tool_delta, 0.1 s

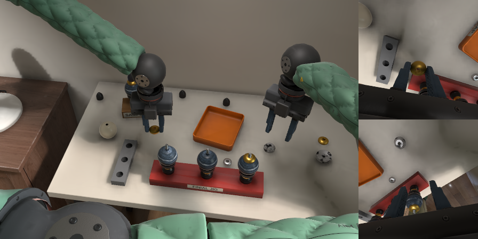R 247 749 682, -10 98 -14, 81 0 -58, 46. L -91 802 755, 0 100 0, 100 0 -5, 31. Base. Camera 913, -2 71 70, 100 2 0

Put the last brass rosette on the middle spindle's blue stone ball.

R547519516501505508500 L461522465500500500490
